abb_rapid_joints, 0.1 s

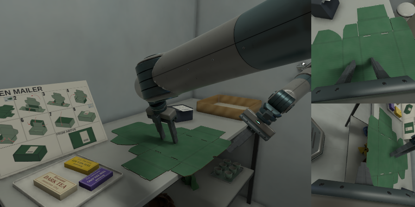R joints 44 62 -93 136 8 -57 5, 444 -207 781, 53 30 -79, 84 -10 53, 0. L joints 70 0 -91 49 92 -58 -46, 700 -137 779, 0 -41 -91, -100 0 0, 60. Torso joints 734. Base. Camera 160 585 1161, 63 -74 -24, -76 -65 1
T_ROB_R: MoveAbsJ [43.8,61.5,-92.5,136.2,8.3,-56.9,4.7], vmax, fine, tool0;
T_ROB_R: g_MoveTo 0.0;
T_ROB_L: MoveAbsJ [69.8,-0.2,-90.6,49.3,92.4,-58.2,-45.7], vmax, fine, tool0;
T_ROB_L: g_MoveTo 60.2;
Set_torso [734.5];
Set_base [0.0,0.0,0.0];

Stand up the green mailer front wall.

T_ROB_R: MoveAbsJ [40.1,56.5,-93.4,129.8,1.6,-52.8,8.3], vmax, fine, tool0;
T_ROB_R: g_MoveTo 0.3;
T_ROB_L: MoveAbsJ [69.1,-0.8,-90.7,47.9,92.4,-58.1,-46.6], vmax, fine, tool0;
T_ROB_L: g_MoveTo 60.4;
Set_torso [733.4];
Set_base [0.1,-0.1,0.0];
